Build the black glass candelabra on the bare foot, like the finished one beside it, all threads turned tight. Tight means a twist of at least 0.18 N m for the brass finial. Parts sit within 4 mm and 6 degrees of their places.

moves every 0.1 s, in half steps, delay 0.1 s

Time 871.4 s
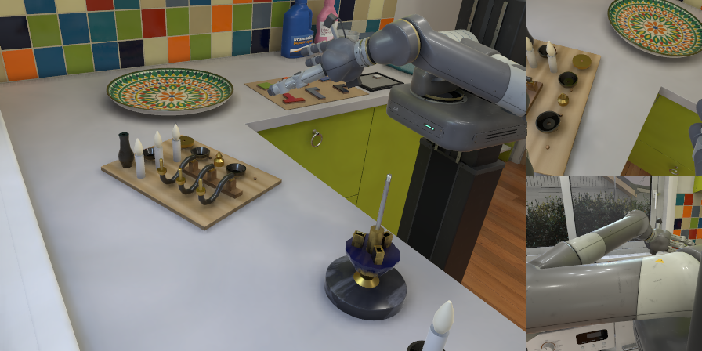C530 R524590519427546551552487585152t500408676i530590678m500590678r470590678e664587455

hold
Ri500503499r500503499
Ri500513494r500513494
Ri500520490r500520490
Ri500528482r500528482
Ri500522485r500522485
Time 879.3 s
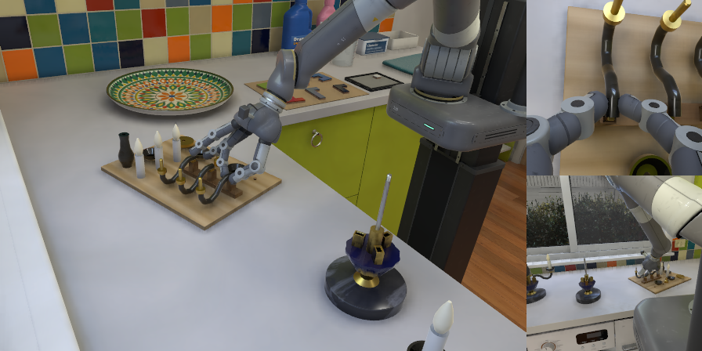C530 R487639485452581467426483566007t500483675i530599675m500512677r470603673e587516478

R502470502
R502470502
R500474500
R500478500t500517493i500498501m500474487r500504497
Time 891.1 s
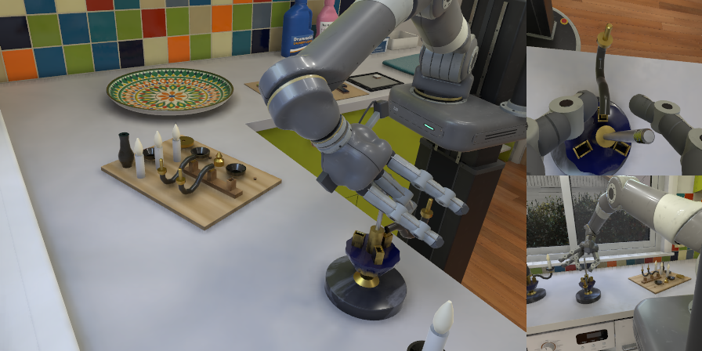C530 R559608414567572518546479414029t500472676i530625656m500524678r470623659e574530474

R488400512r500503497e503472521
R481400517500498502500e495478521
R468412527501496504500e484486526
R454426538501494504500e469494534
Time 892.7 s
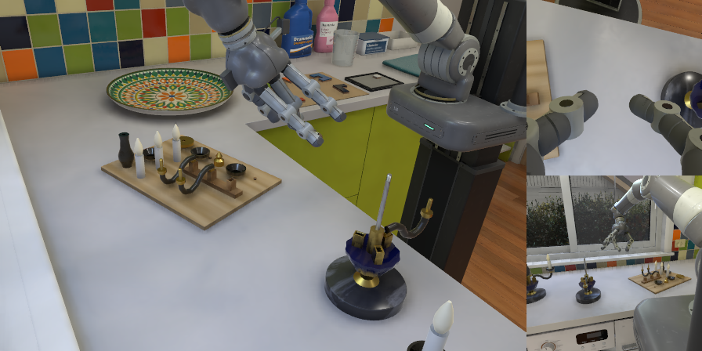C530 R511591454545586524563488423029t500473676i530625657m500524678r470622659e555523502

R426542562496492512500
R428542562496492512500
R428542562498492512500
R426542562498492512500
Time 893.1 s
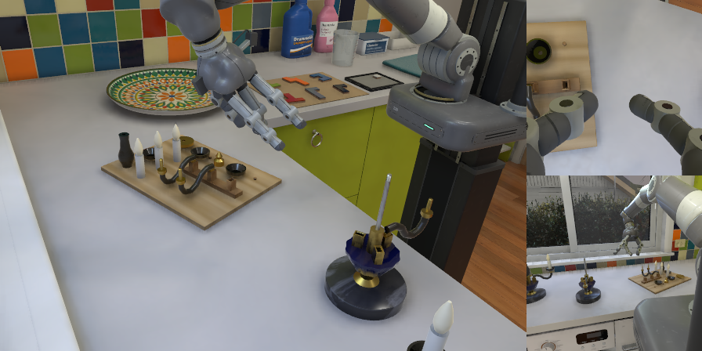C530 R494600468537590524568491428029t500473676i530625657m500524678r470622659e549526507

R426542562496492512500
R428542562496492512500
R428542562496494512500
R428542562497494510500
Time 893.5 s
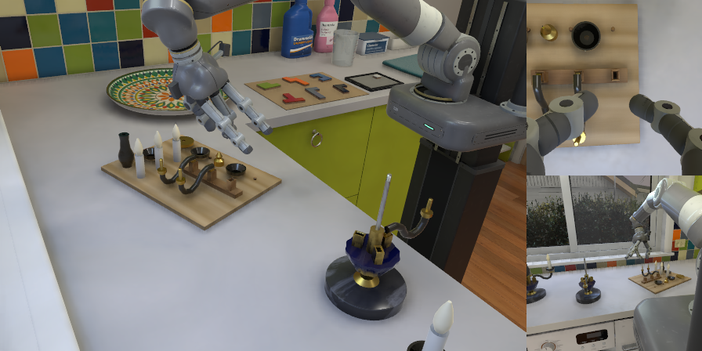C530 R478610482529593524573495432029t500473676i530625657m500524678r470622659e543531513

R431540558497492510500
R437538553497492510500
R455536542497494508500
R471534530499496506500
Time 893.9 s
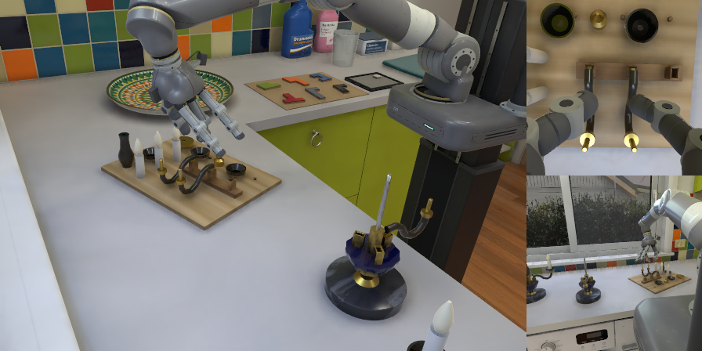C530 R462619495522595523577498436029t500473676i530625657m500524678r470622659e537539518

R487530518
R499524510499500504500
R501512504
hold
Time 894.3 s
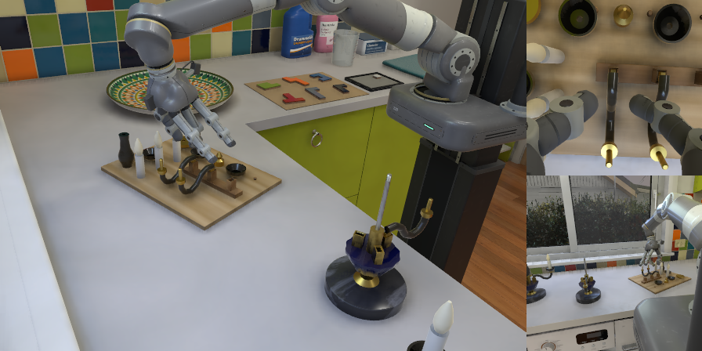C530 R459626500519596523578500437029t500473676i530625657m500524678r470622659e536541520

R500500498
hold
R500502500
R501512504
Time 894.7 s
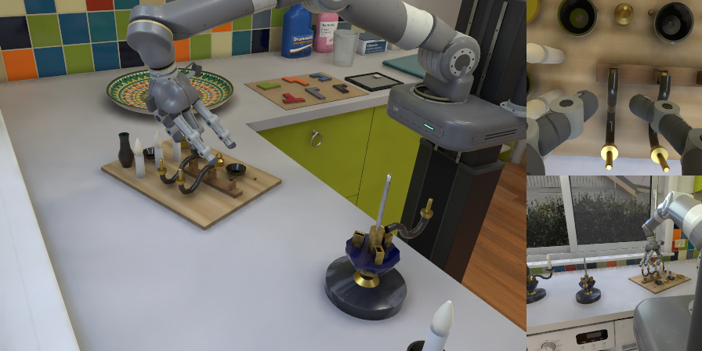C530 R459626500518596523578500437029t500473676i530625657m500524678r470622659e536541521

R505524507
R507534509500500498500
R507538509
R507538509
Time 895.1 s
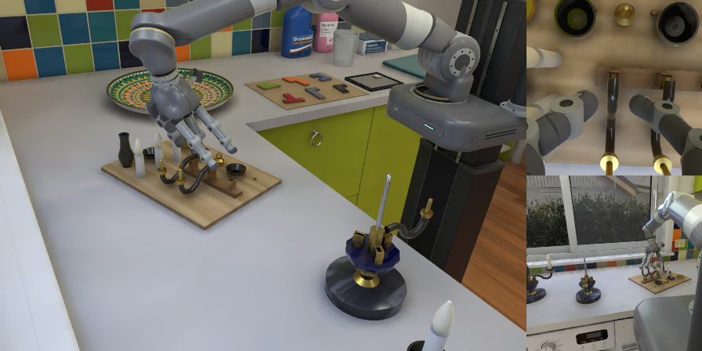C530 R460631501519596523578500437029t500473676i530625657m500524678r470622659e535541522

R507532509
R507524507
R504516503t500503500m500496500r500502498
R502508500t500504500m500495500
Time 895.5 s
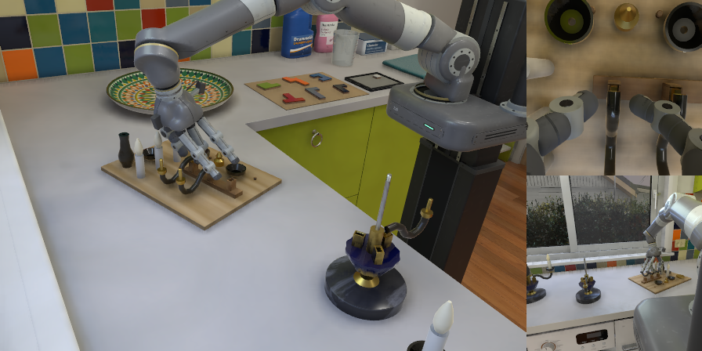C530 R461639503519595523578500437029t500473676i530625657m500524678r470622659e535542523

R502504500t500504500m500495500
Rt500504500m500495500r500503497
R500500500t500504500m500495500
Rt500504500m500495500
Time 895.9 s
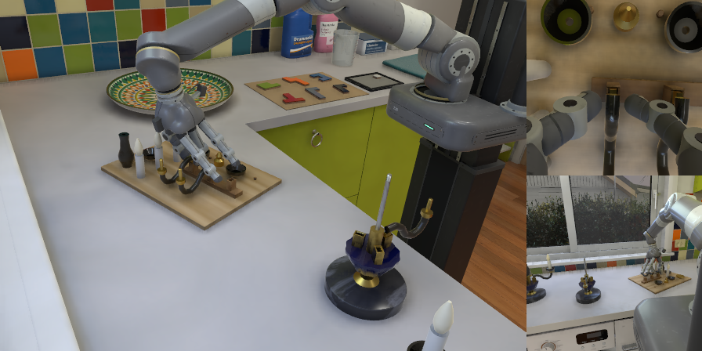C530 R461640503519595523578500437020t500476675i530625657m500519678r470621660e535542523

Rt500504500m500495500
Rt500504500m500495500
Rt500504500m500498500
Rt500507498i500497503m500488495r500502498
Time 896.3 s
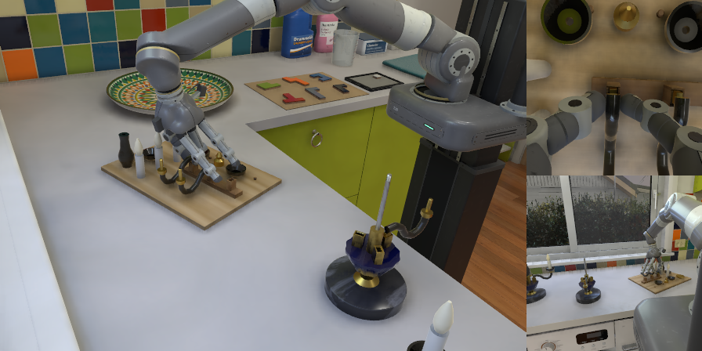C530 R461640503519595523578500437011t500481676i530625657m500515679r470621660e535542523

Rt500515493i500494505m500475487r500499501
Rt500522489i500493506m500465480r500495504
Ri500492506r500493506
R500498500t500521490i500492506m500466481r500492506
R500488500i500492506r500493505
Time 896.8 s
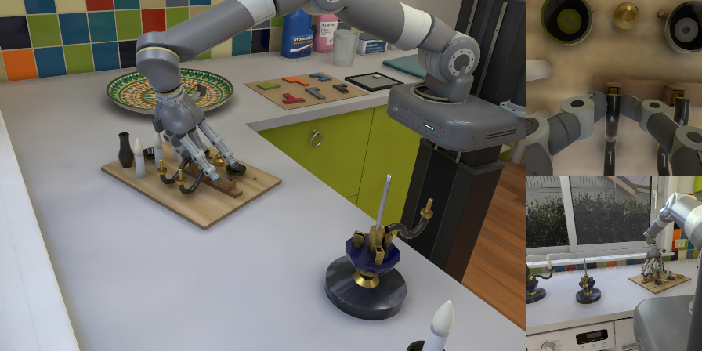C530 R461640503519595523578500437007t500483675i530618662m500513678r470617664e535542523

R500476500i500492505r500495503
R500468500i500492505
R500470500i500492505r500501499
R500474500i500492505
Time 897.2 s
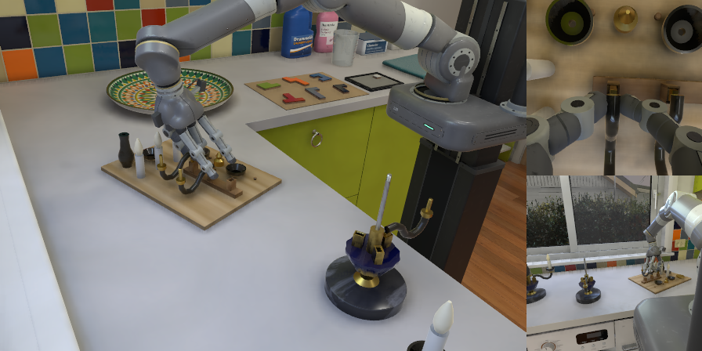C530 R461636503519596523578500437007t500483675i530608669m500513678r470605672e535540523

R500478500i500492505
R500486500i500492504
hold
hold
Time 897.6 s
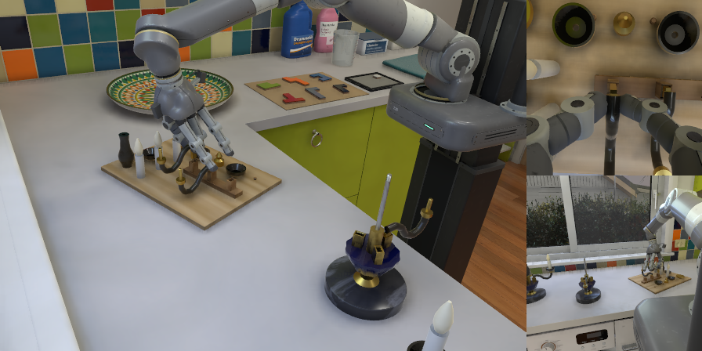C530 R461631503519595523578500437007t500483675i530599674m500513678r470603673e536538523

R500480500i500497501
R502458498
R507432493498504500500
R514418488498506500500
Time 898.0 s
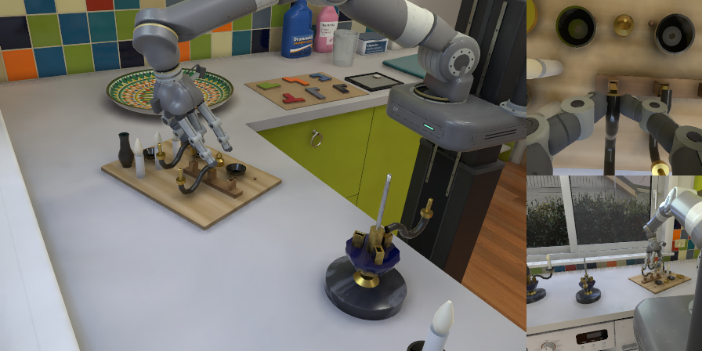C530 R461627503519595523578500437007t500483675i530595676m500513678r470603673e537537523

R524422475500512500500
R538438461500518500500e523464497
R551462445500524500500
R562480437500530502500
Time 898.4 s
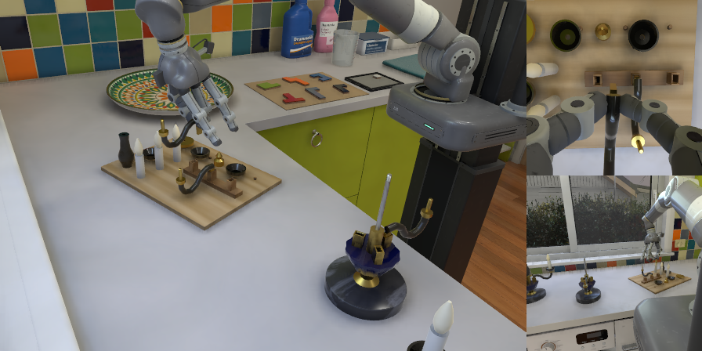C530 R467611497520596520572499430007t500483675i530594676m500513678r470603673e542529522

R570492428498532502500
R572496424498532500500
R572498426498534500500
R572498426498534502500
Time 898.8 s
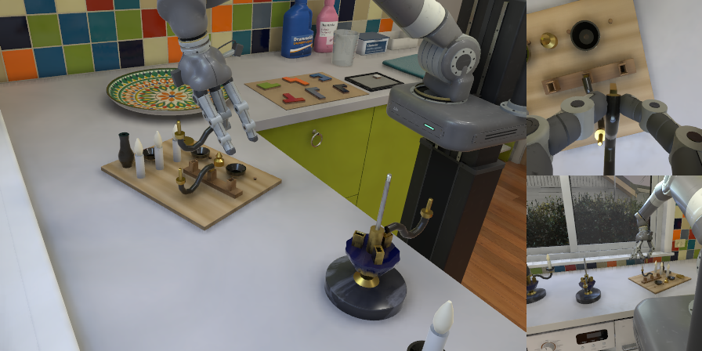C530 R481608482523596515553500415007t500483675i530594676m500513678r470603673e549520520

R574496426498534502500
R574496424498534502500
R572498424498534502500
R574498424498534502500
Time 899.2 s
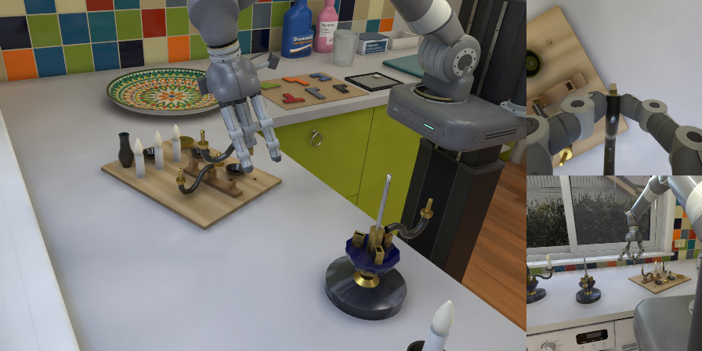C530 R498608465525597507529500404007t500483675i530594676m500513678r470603673e556513517

R574496426498534502500
R572496426498534502500
R572496426500534502500
R572496424500534502500
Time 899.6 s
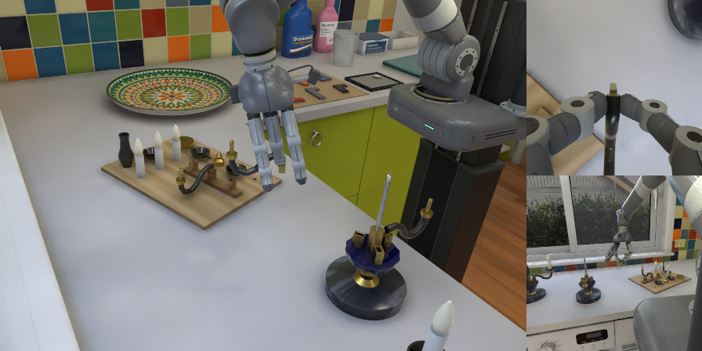C530 R514608448524597500503499400007t500483675i530594676m500513678r470603673e564507513

R574496424498534502500
R574498426498534502500
R572498428500534502500
R569496430500532502500
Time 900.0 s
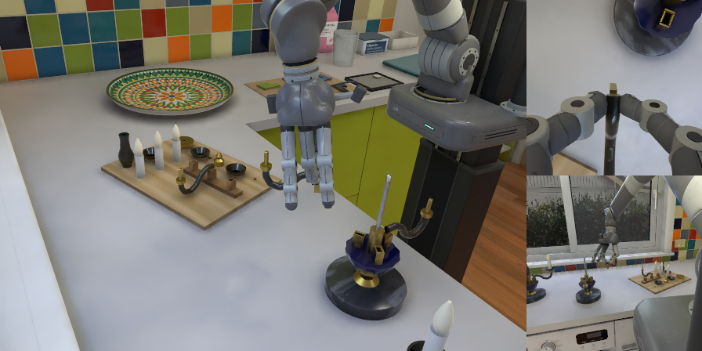C530 R530607431522597494477499403007t500483675i530594676m500513678r470603673e572504508

R560496438500528502500
R548500451500522502500
R534512465498516500500
R524522477498512500500
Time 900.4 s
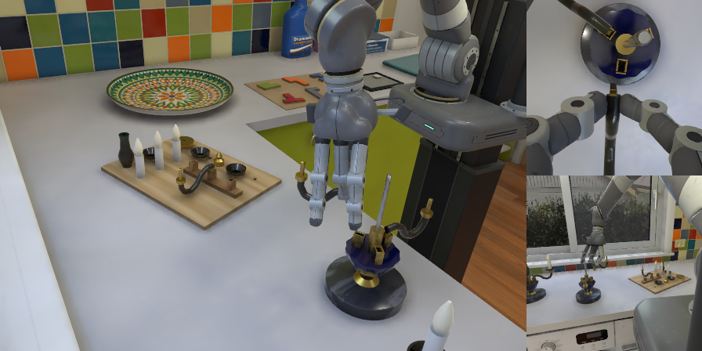C530 R543607418519598490457499410007t500483675i530594676m500513678r470603673e578502502

R512526490
R503522496
R500512500500500500500
R500504500
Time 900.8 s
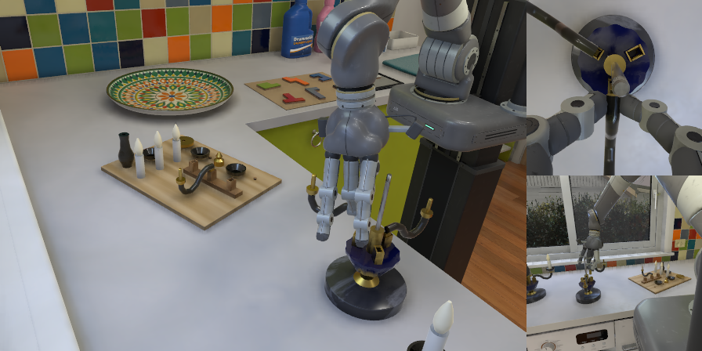C530 R547612414518598489452499412007t500483675i530594676m500513677r470603673e579504500

hold
hold
hold
R500504502
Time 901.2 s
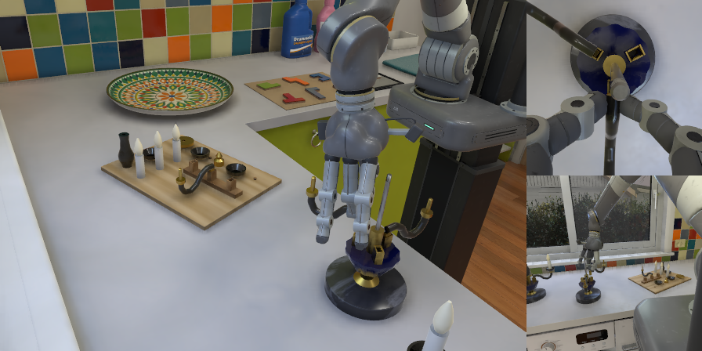C530 R547613414518598489452499412007t500483675i530594676m500513678r470603673e578504500

R500508502
R498510502
R498510500
R500510500
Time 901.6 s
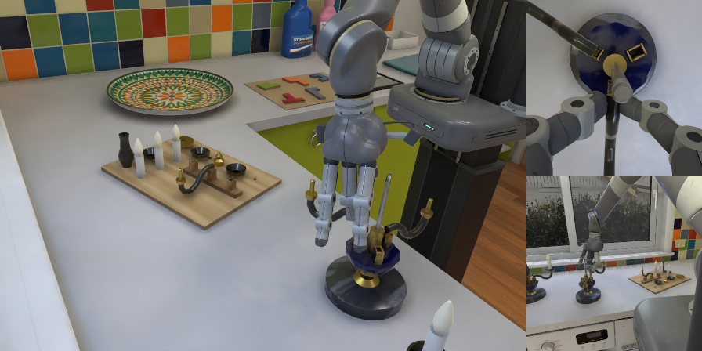C530 R546615414519598489452499412007t500483675i530594676m500513677r470603673e578504500

R500510500
R500508500
R500508502
R500510502
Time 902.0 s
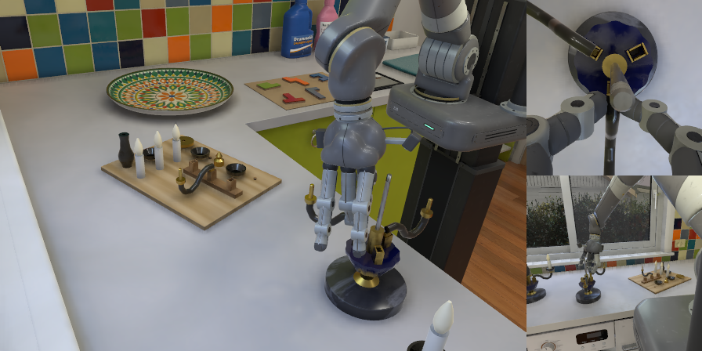C530 R546617414518598489452499412007t500483675i530594676m500513677r470603673e577505499

R500510500
R500510500
R500510500
R500510502
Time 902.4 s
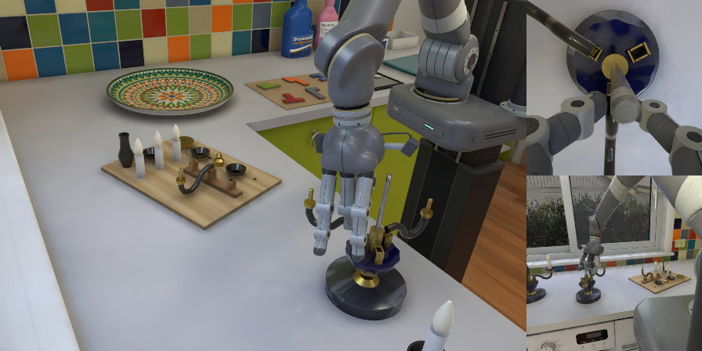C530 R546619414518598489452499412007t500483675i530594676m500513677r470603673e577506498

R502510502
R502510500
R502508500
R500504500
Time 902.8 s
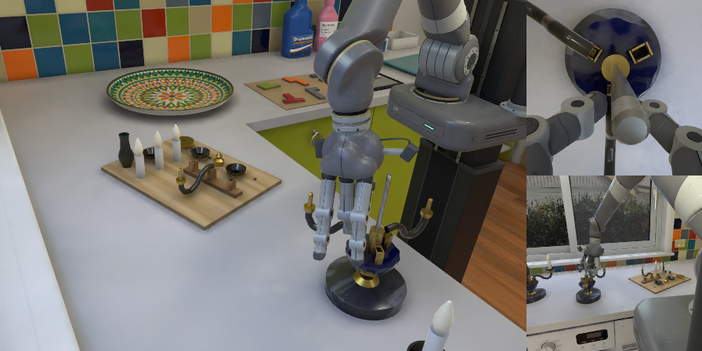C530 R547622414518598489452499412007t500483675i530594676m500513677r470603673e576506498

hold
hold
R500500502t500516493m500473487r500504498
R500500502498500500500t500506498m500490497r500501499
Rt500499500m500501500r500501500
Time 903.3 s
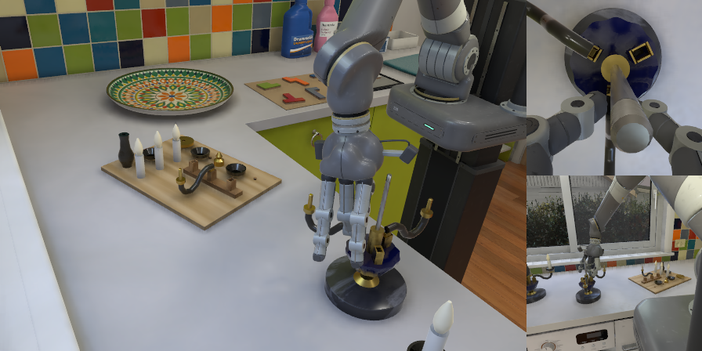C530 R546622414518598489452499412007t500483675i530594676m500513678r470603673e576507498

Rt500498500m500502500r500499501
Rt500497500m500503500r500496503
R500498500t500496500m500503500
R498486502t500491500i500514493m500510499r500510493
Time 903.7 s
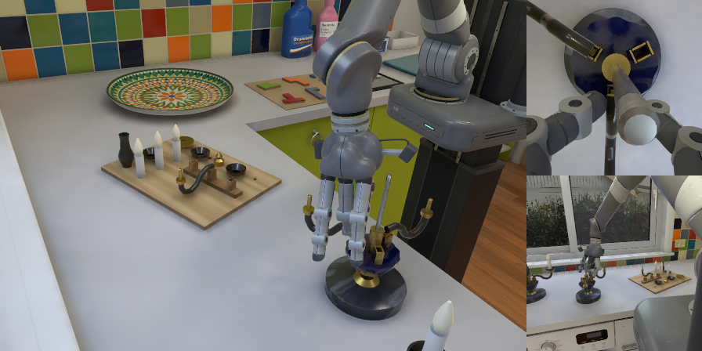C530 R546622414519598488452498412012t500480675i530594676m500516678r470604673e576507498

R495474503t500493501i500520489m500508500r500510493
R493464503t500496501i500522486r500518487
R493462503i500516489r500513491
R493470503i500512491
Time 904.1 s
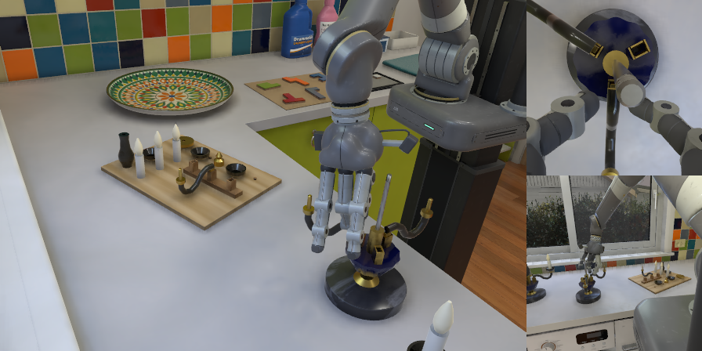C530 R546617415519598488452498412027t500474676i530611667m500524678r470607671e577505500

R495480503502500500500i500508494r500515488
R498490502r500510491
Ri500502498r500508493
Rr500505496
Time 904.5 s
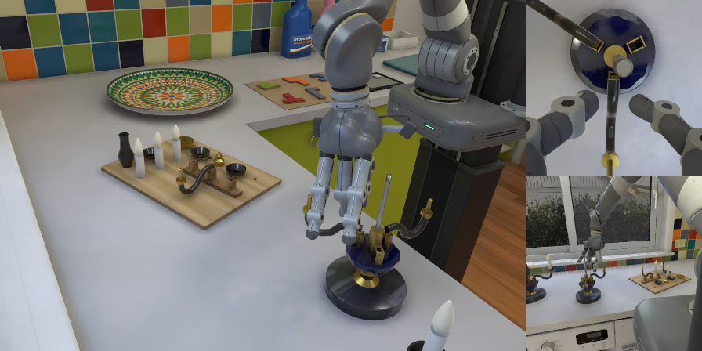C530 R545612415518598489452499412028t500473676i530624658m500524678r470621661e578504501

Rr500503497
R500496500i500503497r500503497
R500480500
R497462504498502500500
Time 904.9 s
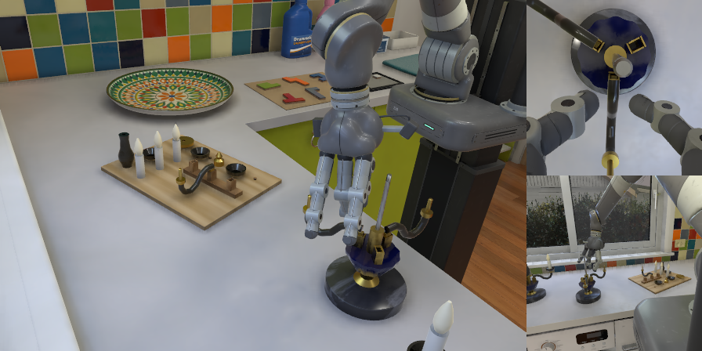C530 R545612415518598489452499412028t500473676i530622660m500524678r470623658e578504501

R492452511498506500500
R487452520498510498500
R477470531497518495500
R469490542495524495500
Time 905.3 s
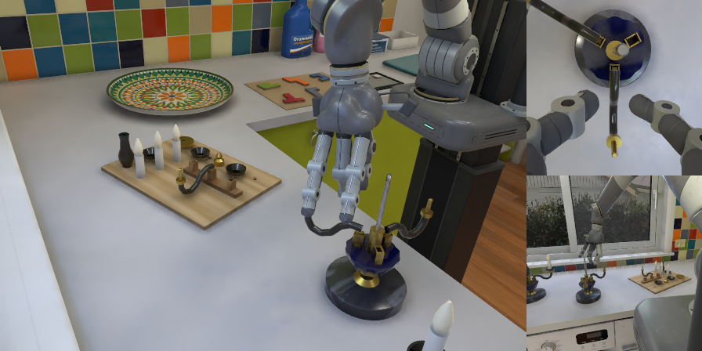C530 R543603418518597487448498414028t500473676i530622659m500524678r470625657e580500505

R461504555493530495500
R456510562491536495500
R456512564489536494500
R456512562489536494500
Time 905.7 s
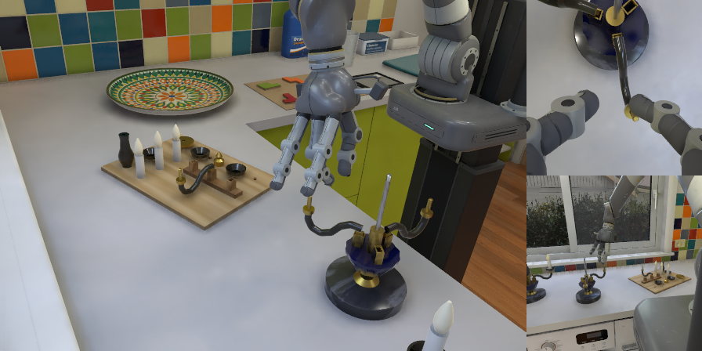C530 R535603429518596477430496429028t500473676i530622659m500524678r470625657e581496513

R456512562490536497500
R456514562490536497500
R456512562490536497500
R458512564490536499500
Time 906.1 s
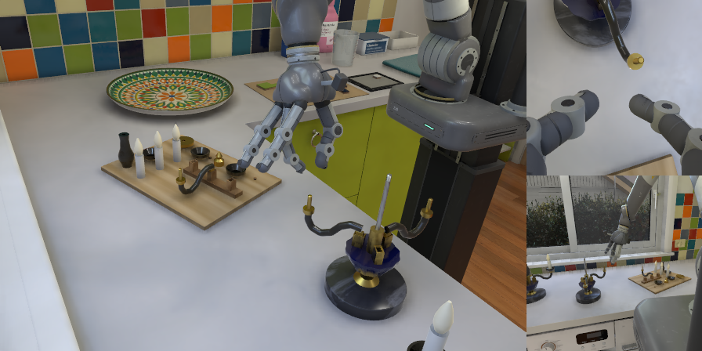C530 R525605442513593465413494451028t500473676i530622659m500524678r470625657e583493522

R458512562488536500500
R458514562488536500500
R458514562490534500500
R458514562490536500500
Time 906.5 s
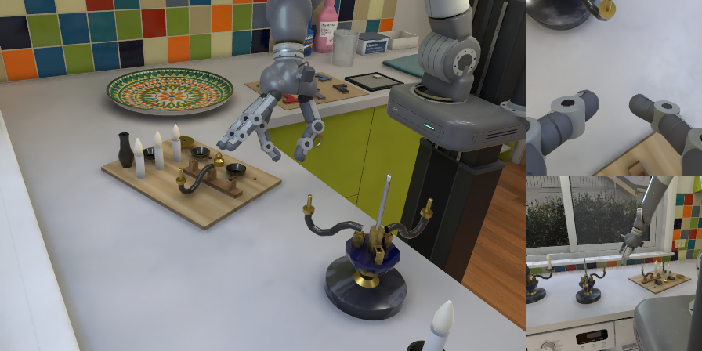C530 R515608456502589455403491478028t500473676i530623659m500524678r470625657e584491529

R458512560490536502500
R458512560489536504500
R458512560489536504500
R458514560491536505500
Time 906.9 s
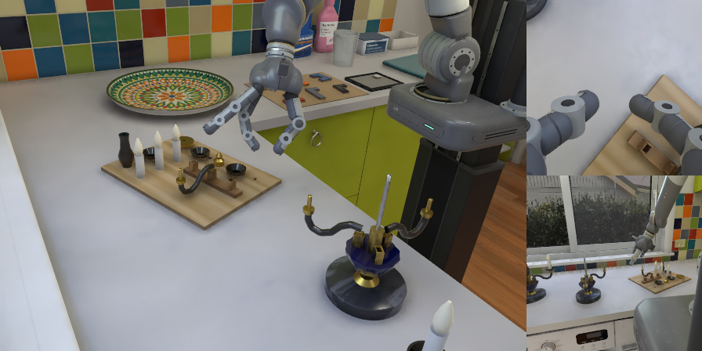C530 R506611469488585449401489506028t500474676i530623659m500524678r470625657e585490534

R458514560491536505500
R458512560491536507500
R458512560491536507500
R459512558491536507500
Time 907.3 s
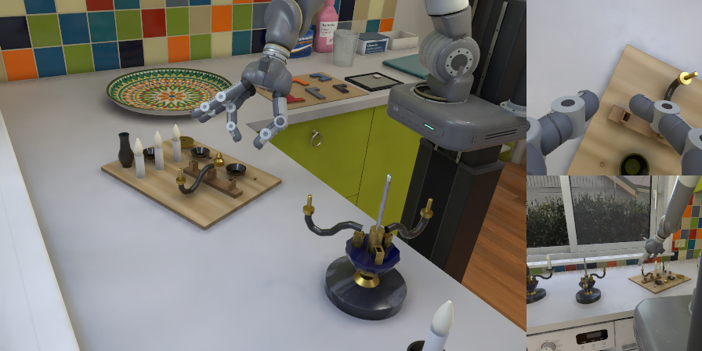C530 R496614482471580448407487533028t500474676i530623659m500524678r470625657e585490539

R461512555493534509500
R466514551495532509500
R469520544495526507500
R475532533495522505500
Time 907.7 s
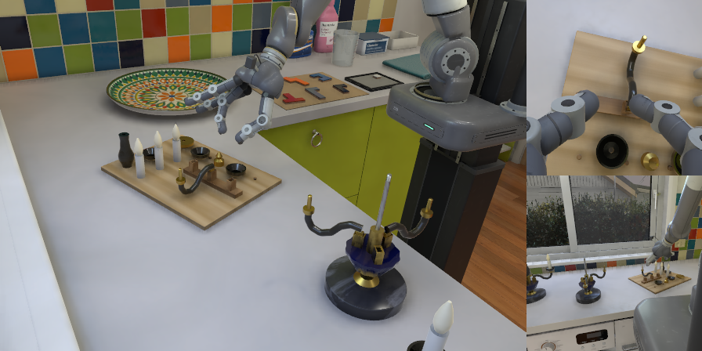C530 R487617495453575454419485557028t500474676i530623659m500524678r470625657e583490543

R482546524497516504500
R490554513500508502500
R495544505500504502500
R498528502
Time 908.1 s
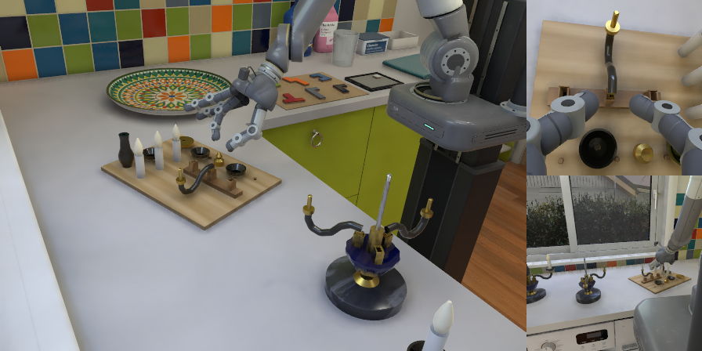C530 R483626501447573458427485566028t500474676i530623659m500524678r470625657e575494543

R502514500
hold
hold
hold
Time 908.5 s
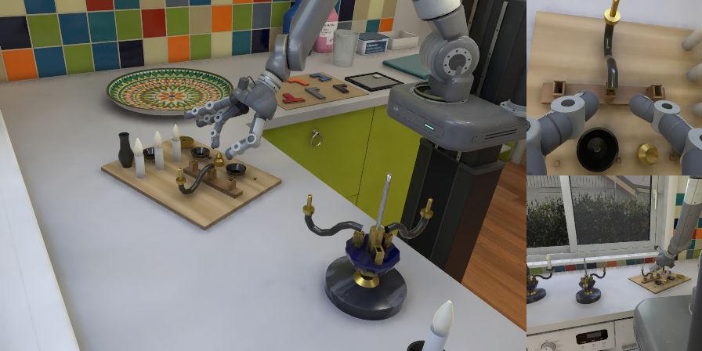C530 R483630501446573458427484567028t500474676i530623659m500524678r470625657e572496541

hold
R493508493
R486518488
R478526485
R476526484
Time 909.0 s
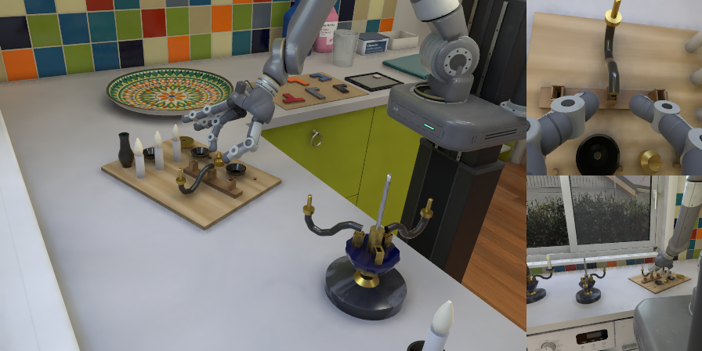C530 R481633499446573458427484567028t500474676i530623659m500524678r470625657e569498540

R480528483
R480524485500502500500
R486518488
R491512495t500505500i500502498m500496500
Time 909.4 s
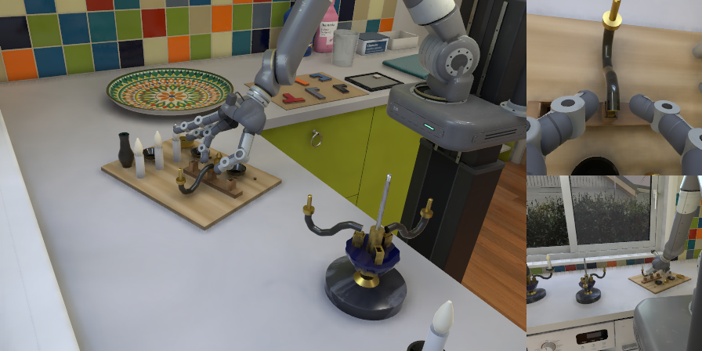C530 R476639495446573458428485567028t500474676i530623659m500524678r470625657e563503537

R496506497t500506500m500495500
Rm500495500
Rt500506500m500495500
R500500500t500506500m500495500
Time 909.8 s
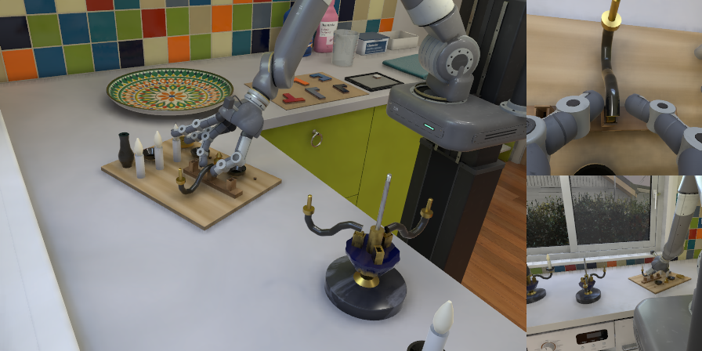C530 R475640495446573459428484567018t500479676i530622660m500520678r470625657e561504536

Rt500506500m500495500
Rt500500499m500495500
Rm500494500
Rt500510496i500502498m500487495r500497502
